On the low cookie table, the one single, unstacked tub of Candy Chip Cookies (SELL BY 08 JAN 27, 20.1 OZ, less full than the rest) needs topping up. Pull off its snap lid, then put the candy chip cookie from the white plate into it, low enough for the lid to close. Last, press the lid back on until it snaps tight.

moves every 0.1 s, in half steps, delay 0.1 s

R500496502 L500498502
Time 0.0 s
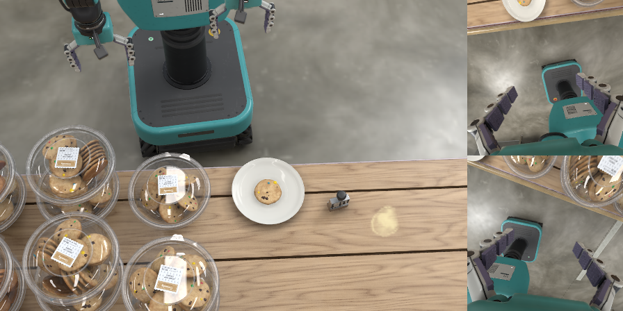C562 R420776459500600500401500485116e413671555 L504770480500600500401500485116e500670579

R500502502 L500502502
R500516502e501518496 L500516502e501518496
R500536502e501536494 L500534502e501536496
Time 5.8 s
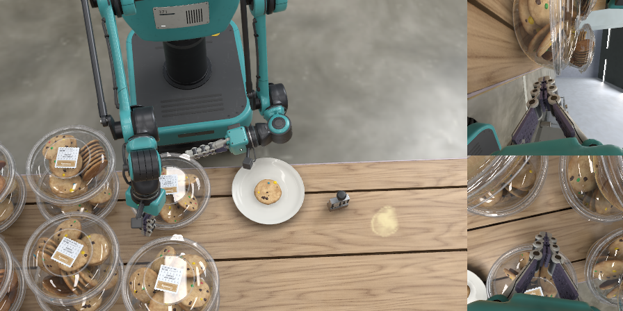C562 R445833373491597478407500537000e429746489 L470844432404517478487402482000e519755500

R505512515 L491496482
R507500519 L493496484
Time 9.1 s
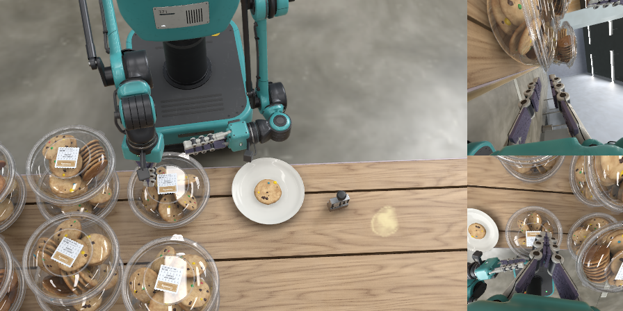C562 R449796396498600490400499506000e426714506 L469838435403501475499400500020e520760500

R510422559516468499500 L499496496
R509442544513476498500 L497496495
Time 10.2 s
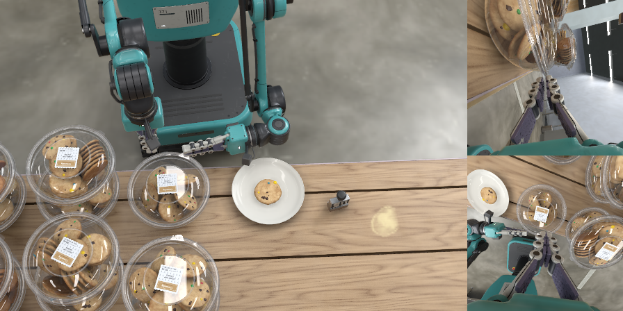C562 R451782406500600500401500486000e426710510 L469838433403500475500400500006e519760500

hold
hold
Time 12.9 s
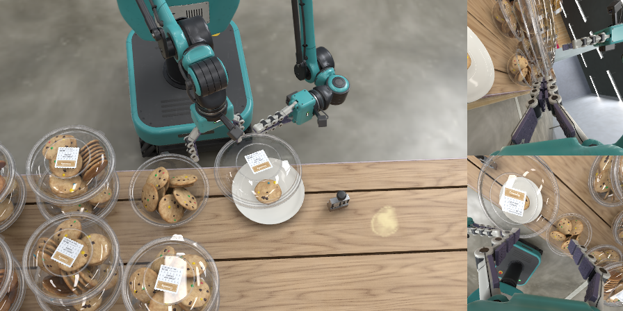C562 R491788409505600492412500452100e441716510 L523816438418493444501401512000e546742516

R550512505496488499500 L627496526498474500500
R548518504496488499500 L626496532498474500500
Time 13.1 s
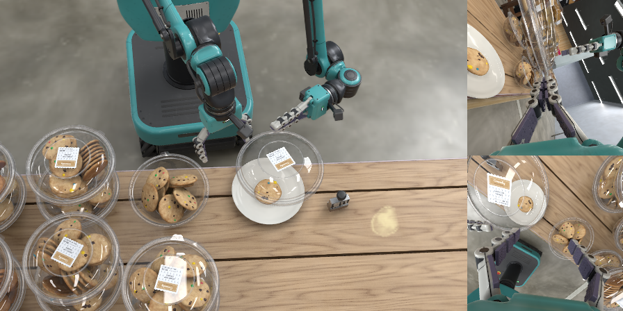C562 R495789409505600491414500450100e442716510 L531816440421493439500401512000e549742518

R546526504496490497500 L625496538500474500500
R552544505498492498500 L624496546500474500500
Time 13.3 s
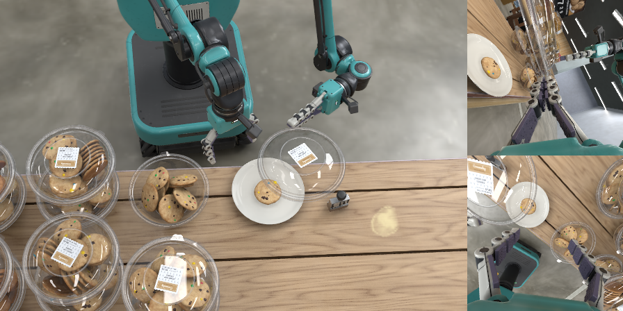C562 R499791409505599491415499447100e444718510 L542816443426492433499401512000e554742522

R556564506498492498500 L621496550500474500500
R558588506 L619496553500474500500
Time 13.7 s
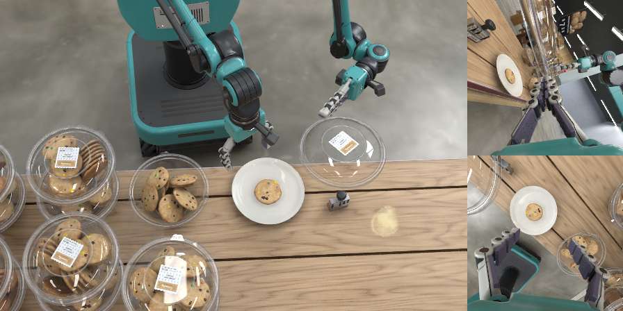C562 R509803410507599490418500443100e449724508 L564816451437493422497401512000e563742531

R550618505 L571496533500484500500
R550616505 L539496519
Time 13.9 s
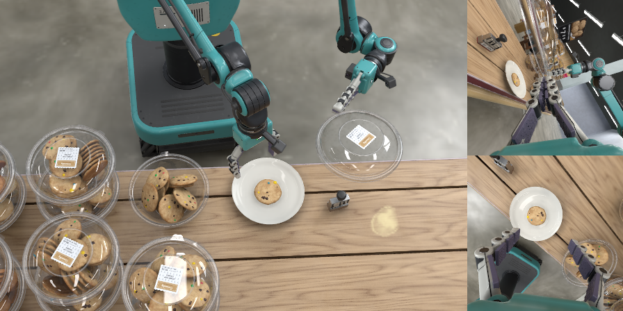C562 R515816410507599490418500443100e454732505 L574816455443493418496401511000e568742537

R548612504 L516496511
R540594505
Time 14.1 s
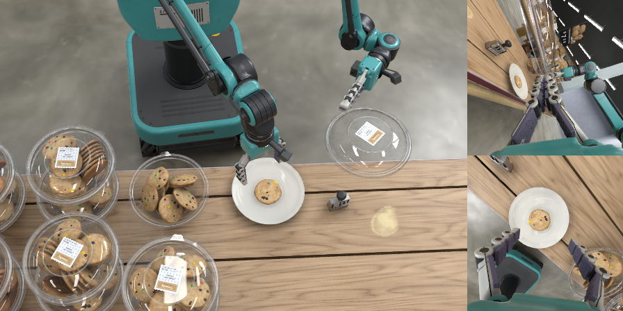C562 R518824410507599490418500443100e455736504 L576816456444493417496401511000e568742538

R530570505 L498496502498500500500
R516538503
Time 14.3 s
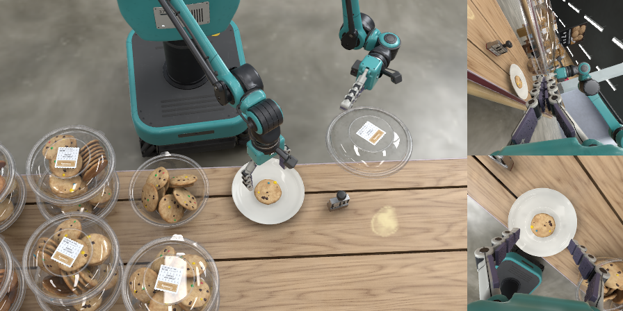C562 R522834411507599490418500443100e459745503 L576816456444493417496401511000e568742538

hold
hold
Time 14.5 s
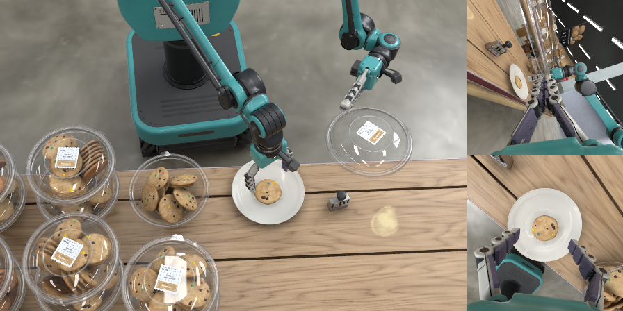C562 R523836411507599490418500443100e460747502 L576816456444492417496401512000e568742538

R500496502
hold
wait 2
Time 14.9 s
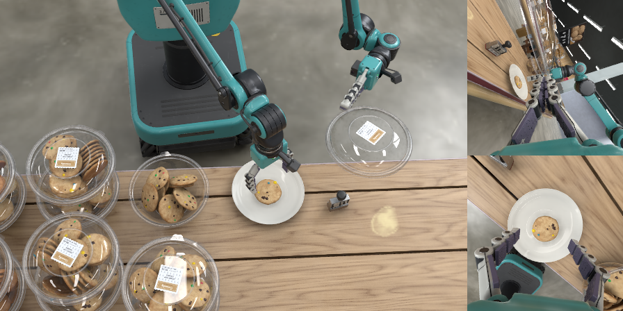C562 R523836411507599490418500443100e460747502 L576816456444492417496401512000e568742538

R498496502
R496496501
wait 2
L498496502
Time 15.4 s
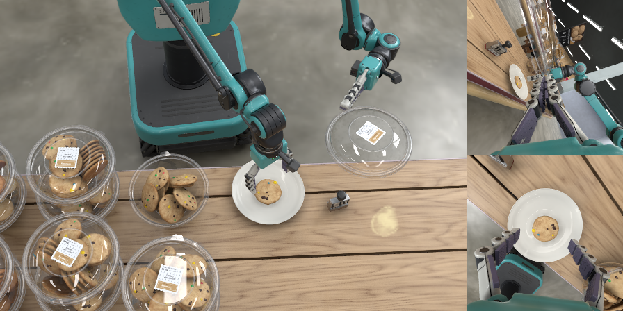C562 R523836411507599490418500443100e460747502 L576816456444492417496401512000e568742538

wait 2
R498514500500500500497
R498532498
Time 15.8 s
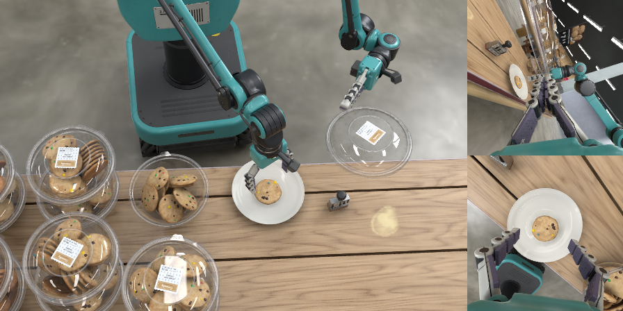C562 R523836411507599490418500443100e460747502 L576816456444492417496401512000e568742538

R499550496498500500500
R499554496
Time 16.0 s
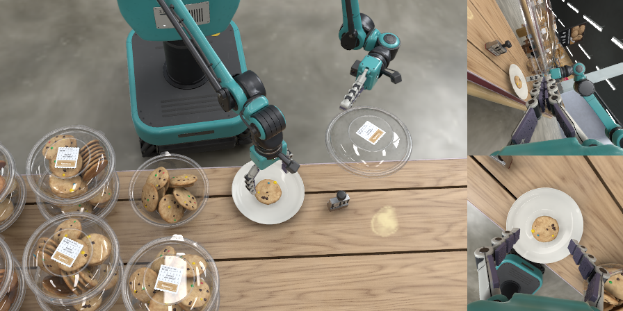C562 R523840410507599490418500443097e460751501 L576816456444492417496401512000e568742538

R498548498
R498538500
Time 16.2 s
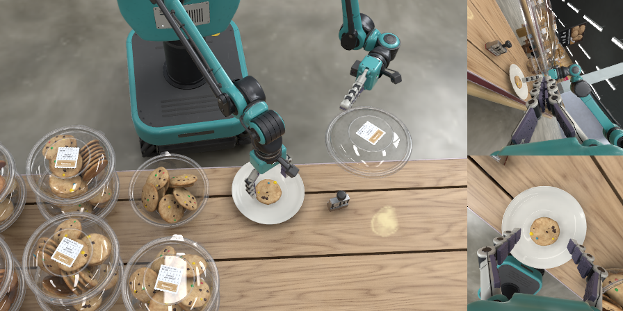C562 R523844410507599489418500443097e460752501 L576816456444492417496401512000e568742538

R498532502
R498526502
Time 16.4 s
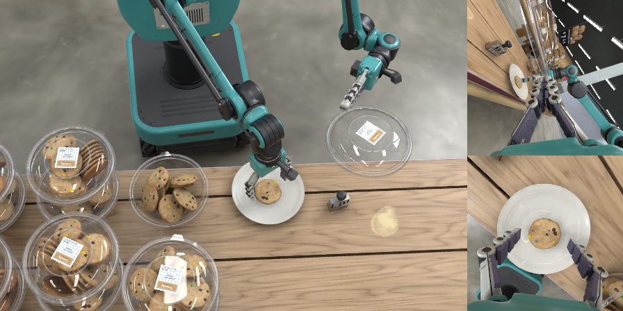C562 R523848410507599489418499443097e461756501 L576816456444492417496401512000e568742538

R498516502
hold
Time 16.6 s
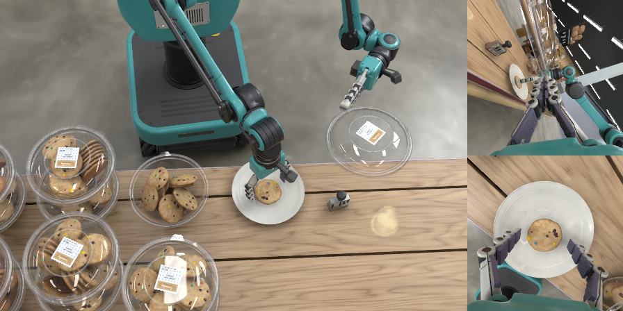C562 R523850410507599489418499443097e461757500 L576816456444492417496401512000e568742538

hold
R498496502500500498477
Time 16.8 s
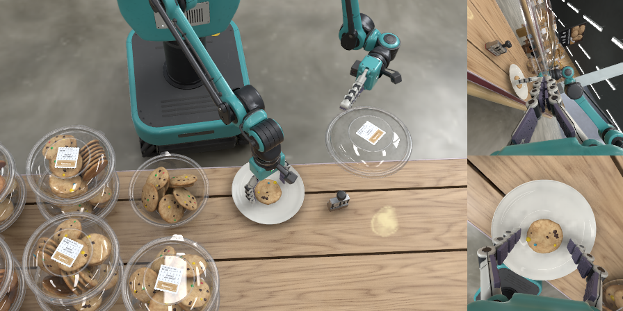C562 R523852410507599489418499443097e461757500 L576816456444492417496401512000e568742538

hold
hold
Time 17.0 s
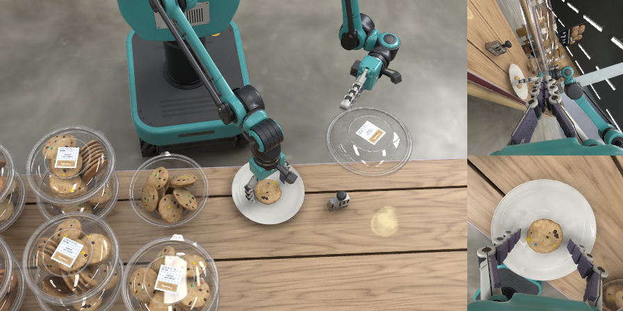C562 R523852410507599489418500443097e461757500 L576816456444492417496401512000e568742538

R500496502
hold
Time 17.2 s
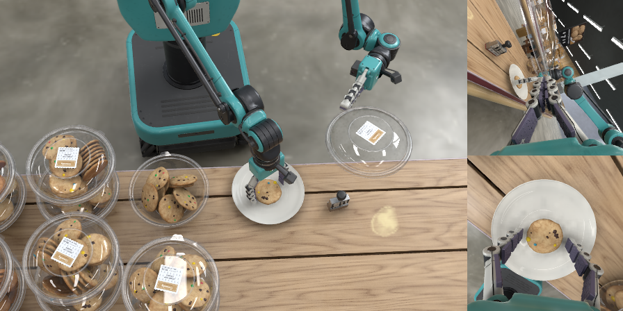C562 R523852410508599489418500443080e461757500 L576816456444492417496401512000e568742538

R500496502500500500497
hold
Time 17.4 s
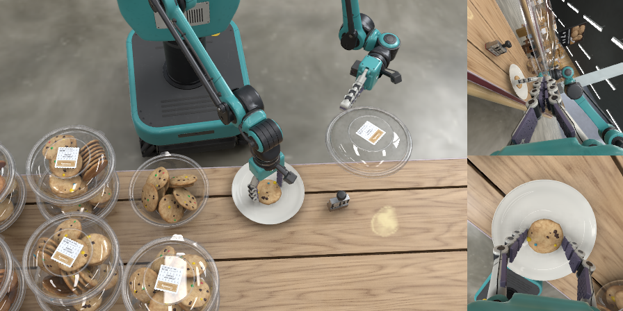C562 R523852410508599489418500443075e461757500 L576816456444492417496401512000e568742538

R498496502
hold
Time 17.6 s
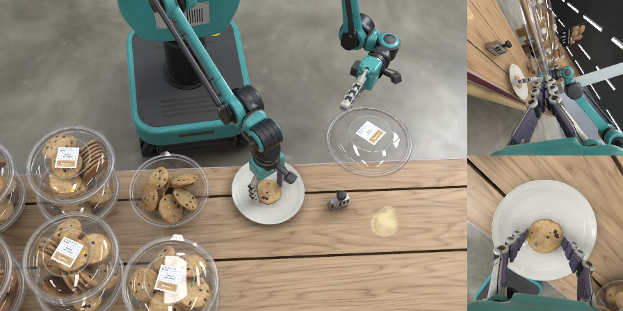C562 R523852410508599489418500443074e461757500 L576816456444492417496401512000e568742538

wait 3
R498478502498502500500
R496458501
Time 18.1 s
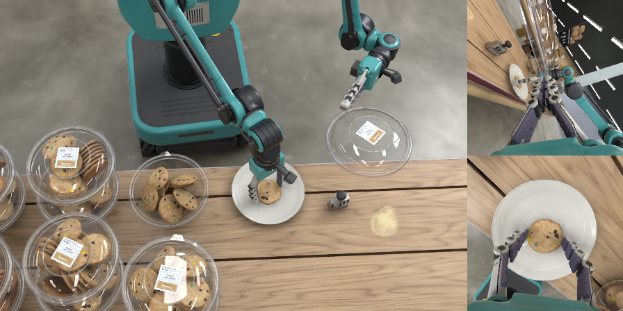C562 R523851410508599489418500443074e461757500 L576816456444492417496401512000e568742538

R487426502492506497500
R477402502489512496500
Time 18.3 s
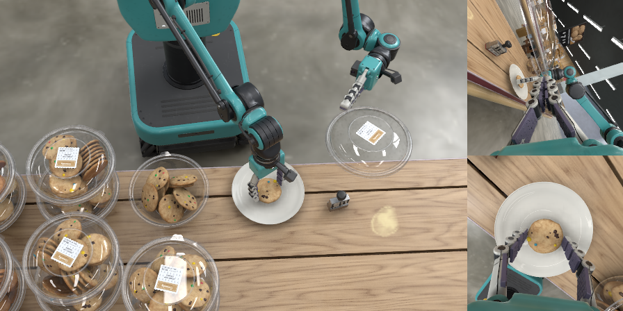C562 R523846410508599488417500444074e460752501 L576816456444492417496401512000e568742538

R467384504483516493500
R454378506481520493500
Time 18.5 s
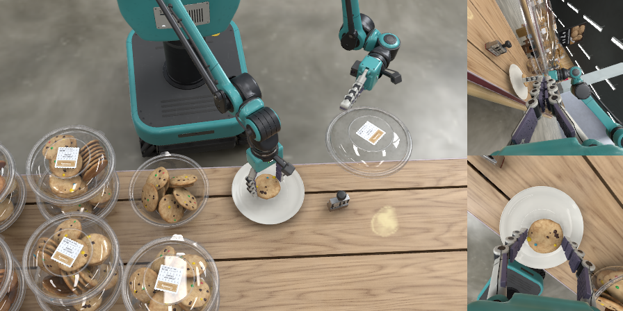C562 R521839410509598485415499447074e459746502 L576816456444492417496401512000e568742538

R432390508479520490500
R407410510479522490500
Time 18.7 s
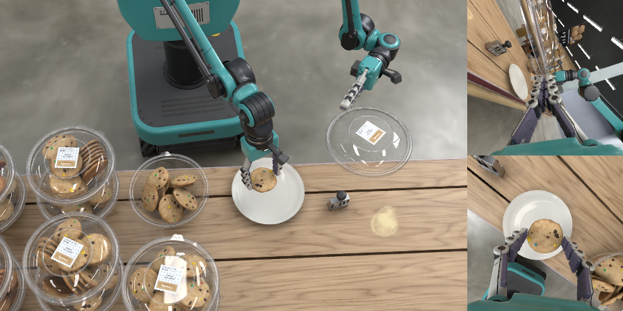C562 R516827410510597477411498454074e454728508 L576816456444492417496401512000e568742538

R384444512481520493500
R374470515481520493500
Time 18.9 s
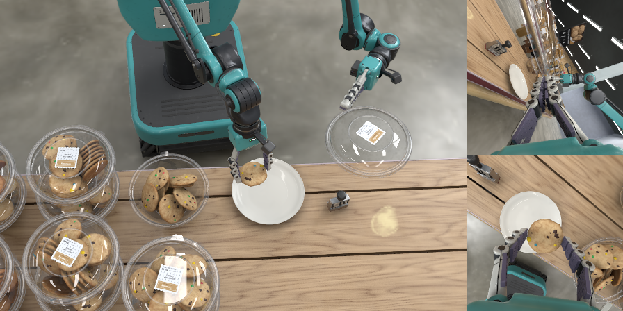C562 R506821411511595470409498459074e448718512 L576816456444492417496401512000e568742538

R367488515483518493500
R365494517483518493500
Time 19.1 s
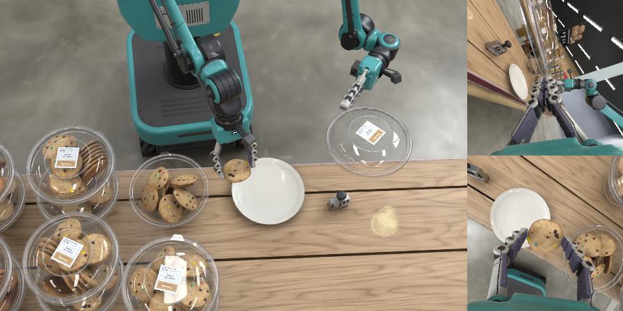C562 R498820412512593466407498463074e446715514 L576816456444492417496401512000e568742538

R363494517483518493500
R363496517483518493500
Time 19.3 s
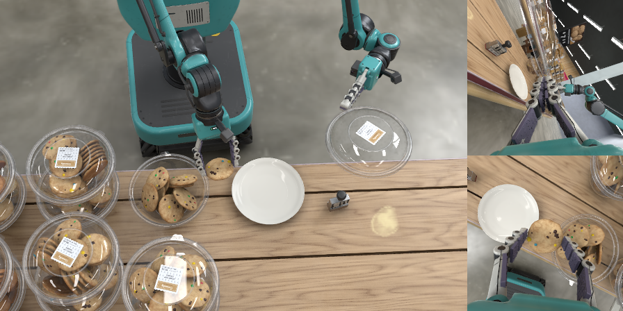C562 R484820414512590459405499470074e438707518 L576816456444492417496401512000e568742538

R367498515485518495500
R376504515487516496500
